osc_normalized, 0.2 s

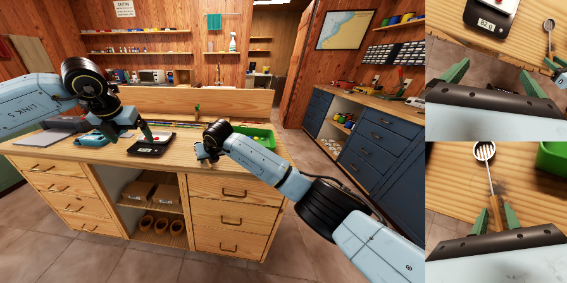R 580 105 16, 48 26 -84, 47 -88 -1, 36. L 473 331 153, 40 5 -92, 14 -99 1, 110. Camera 110 13 380, 86 12 -50, 14 -99 0

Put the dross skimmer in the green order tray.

[0.000, 0.000, 0.000, 0.000, 0.000, 0.000, 1.00, 0.000, 0.000, 0.000, 0.000, 0.000, 0.000, -1.00]
